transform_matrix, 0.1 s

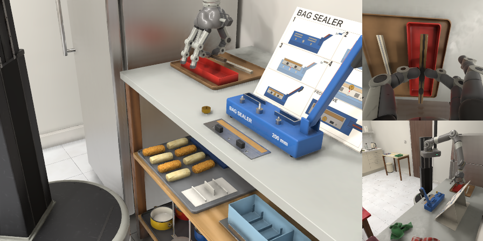R 592 227 75, 1 -2 -100, -78 -63 0, 8, tips 0 -18 157, 30 95 176, 0 14 159, -30 96 176. Base. Camera 666 -1195 547, -11 88 -46, 99 12 -1
matrix: 0.626 -0.780 0.010 0.592 -0.780 -0.626 -0.017 0.227 0.020 0.002 -1.000 0.075; gripper: 0.008; thumb: 0.000 -0.018 0.157; index: 0.030 0.095 0.176; middle: 0.000 0.014 0.159; ring: -0.030 0.096 0.176
base: 0.000 0.000 0.000

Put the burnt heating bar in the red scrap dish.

matrix: 0.630 -0.775 0.055 0.593 -0.771 -0.632 -0.071 0.227 0.090 0.002 -0.996 0.063; gripper: 0.000; thumb: 0.000 -0.011 0.154; index: 0.030 0.096 0.176; middle: 0.000 0.004 0.154; ring: -0.030 0.095 0.176
